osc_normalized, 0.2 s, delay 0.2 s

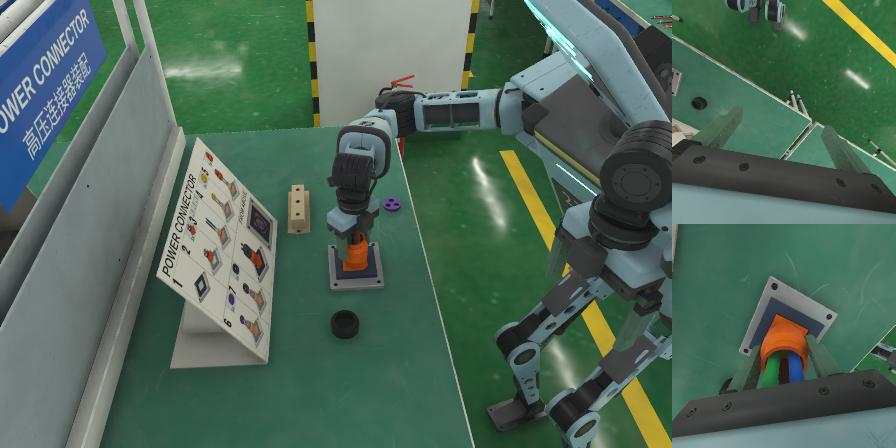R 526 -250 66, 0 0 -100, -93 -36 0, 58. L 430 256 375, 0 0 -100, 0 100 0, 110. Base. Camera 866 545 898, -26 -70 -66, -92 38 -3

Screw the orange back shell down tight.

[0.002, 0.001, -0.002, -0.001, 0.000, -0.428, 0.31, 0.000, 0.000, 0.000, 0.000, 0.000, 0.000, -1.00, 0.000, 0.000, 0.000]
